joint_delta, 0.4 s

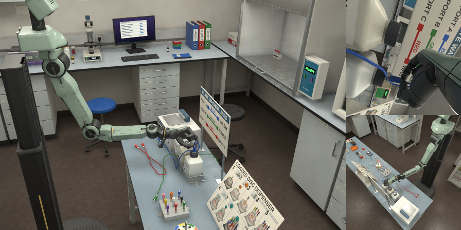R joints 14 14 79 -65 -14 -7, 756 -263 227, 44 -87 -24, 89 39 22, 0, tips 22 45 129, 26 64 132, 8 54 76, -14 52 67. Torso joints 825. Base. Camera 175 -1668 1208, 27 85 -46, 95 -30 1

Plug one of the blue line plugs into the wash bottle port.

R500501495486502514500t502510495i501491495m500500500r500499501 B500500500
